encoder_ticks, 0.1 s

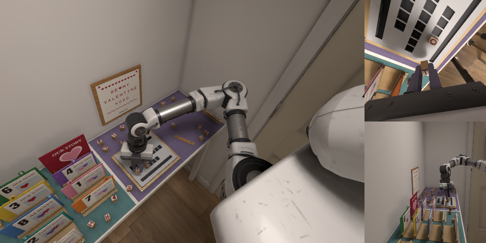R joints 39 99 -94 127 -74 76 -64, 551 179 75, -19 11 -98, -53 -85 1, 15. Torso joints 611. Base. Camera 218 287 780, 50 -43 -75, -52 -85 14
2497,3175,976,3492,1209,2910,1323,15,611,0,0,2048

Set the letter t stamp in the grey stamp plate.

2493,3156,975,3429,1214,2991,1011,0,611,0,0,2048
